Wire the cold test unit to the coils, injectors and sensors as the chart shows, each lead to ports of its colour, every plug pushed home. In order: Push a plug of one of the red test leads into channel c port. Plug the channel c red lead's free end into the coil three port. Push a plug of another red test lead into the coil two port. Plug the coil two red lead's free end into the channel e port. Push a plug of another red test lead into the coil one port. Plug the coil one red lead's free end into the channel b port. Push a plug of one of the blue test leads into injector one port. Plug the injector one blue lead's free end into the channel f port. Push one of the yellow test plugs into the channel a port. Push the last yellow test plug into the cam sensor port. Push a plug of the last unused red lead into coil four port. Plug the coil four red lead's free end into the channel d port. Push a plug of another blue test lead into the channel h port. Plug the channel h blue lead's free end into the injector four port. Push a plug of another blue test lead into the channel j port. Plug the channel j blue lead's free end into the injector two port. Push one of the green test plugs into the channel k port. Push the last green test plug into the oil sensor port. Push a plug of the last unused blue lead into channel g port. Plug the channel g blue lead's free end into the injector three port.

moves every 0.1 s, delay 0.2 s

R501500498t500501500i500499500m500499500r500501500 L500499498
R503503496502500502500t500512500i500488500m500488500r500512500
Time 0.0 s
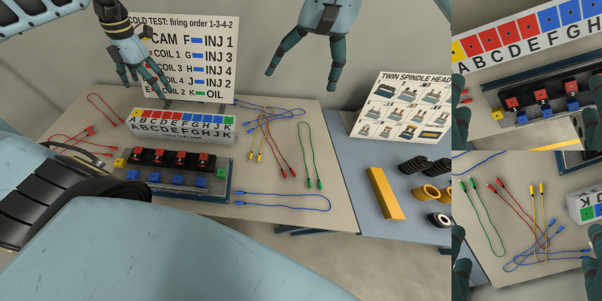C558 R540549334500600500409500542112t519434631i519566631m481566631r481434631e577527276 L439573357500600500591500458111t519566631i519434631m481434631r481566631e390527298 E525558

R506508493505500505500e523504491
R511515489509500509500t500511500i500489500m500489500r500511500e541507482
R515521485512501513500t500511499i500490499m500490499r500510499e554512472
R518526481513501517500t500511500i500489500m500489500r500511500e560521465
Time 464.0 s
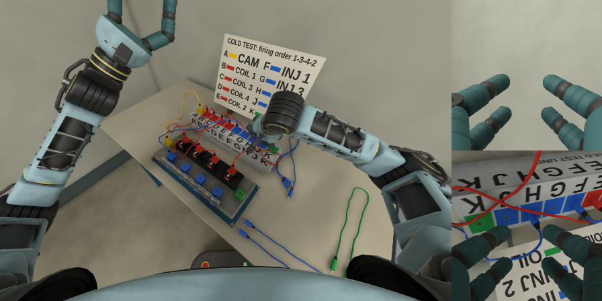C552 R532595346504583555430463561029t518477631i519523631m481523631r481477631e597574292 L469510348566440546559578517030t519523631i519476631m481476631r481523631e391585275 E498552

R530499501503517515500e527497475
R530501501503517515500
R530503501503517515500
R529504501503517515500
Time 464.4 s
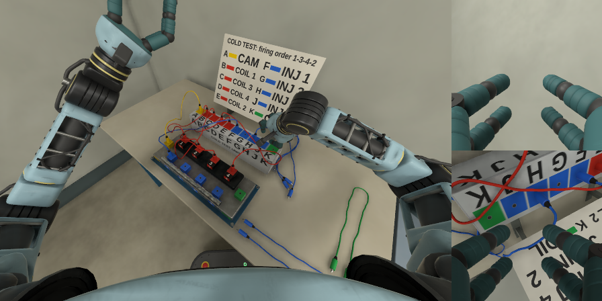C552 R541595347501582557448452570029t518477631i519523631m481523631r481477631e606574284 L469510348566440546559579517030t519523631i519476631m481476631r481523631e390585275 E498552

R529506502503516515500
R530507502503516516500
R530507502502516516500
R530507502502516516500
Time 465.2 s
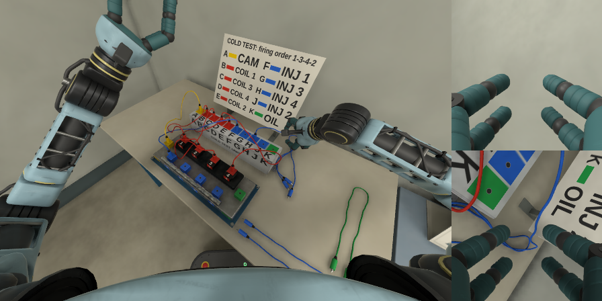C552 R562600349494577563501437578029t518477631i519523631m481523631r481477631e620567263 L469510348566440546559579517030t519523631i519476631m481476631r481523631e390585275 E498552

R528511506501515516500
R528512507501515517500
R527514508501515517500
R527515509501515517500
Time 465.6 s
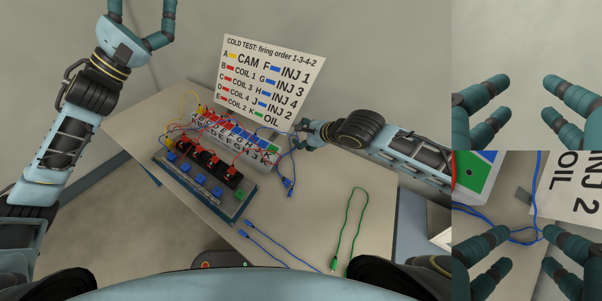C552 R570603351491575565524438575029t518477631i519523631m481523631r481477631e623560256 L469510348566440546559579517030t519523631i519476631m481476631r481523631e390585275 E498552

R527515510501515517500
R527515510500515517500
R526515510500515517500
R526515511500514517500
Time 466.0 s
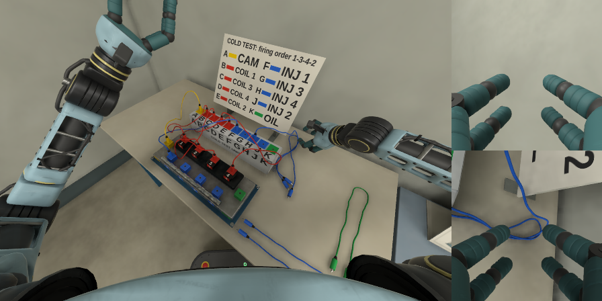C552 R579609355488573567549445568029t518477631i519523631m481523631r481477631e624556252 L469510348566440546559579517030t519523631i519476631m481476631r481523631e390585275 E498552

R524516513500514517500
R522515515500514517500
R520515518499514517500
R518514520499514518500
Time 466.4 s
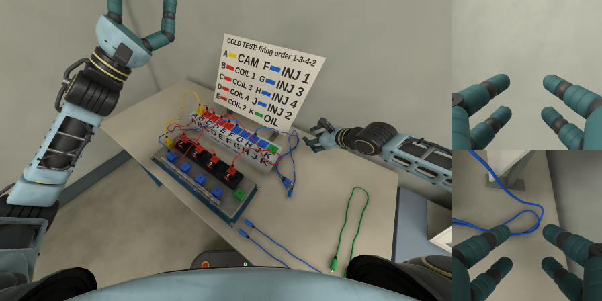C552 R588614360484570569569458558029t518477631i519523631m481523631r481477631e624557252 L469510348566440546559579517030t519523631i519476631m481476631r481523631e390585275 E498552

R516514522499514518500
R515514523499514518500
R514514524499514517500
R514513524499513517500
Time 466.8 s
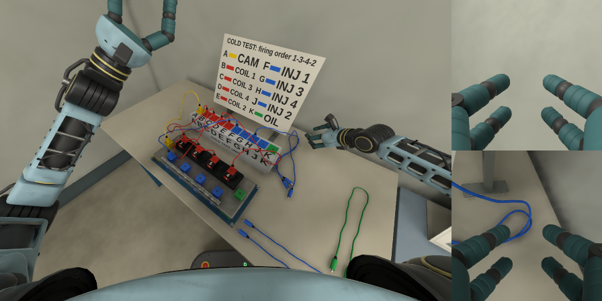C552 R594619367481568571585475546029t518477631i519523631m481523631r481477631e622564256 L469510348566440546559579517030t519523631i519476631m481476631r481523631e390585275 E498552

R512512522499512516500
R511510519499510514500
R508508514499508510500
R506505510499506507500
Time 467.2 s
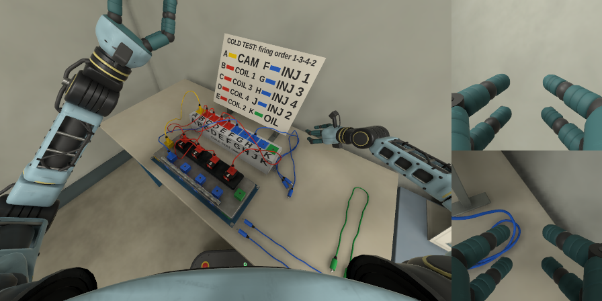C552 R598624375478565573594494534029t518477631i519523631m481523631r481477631e619572260 L469510348566440546559579517030t519523631i519476631m481476631r481523631e390585275 E498552

R503503505500504504500
R501501502
hold
hold
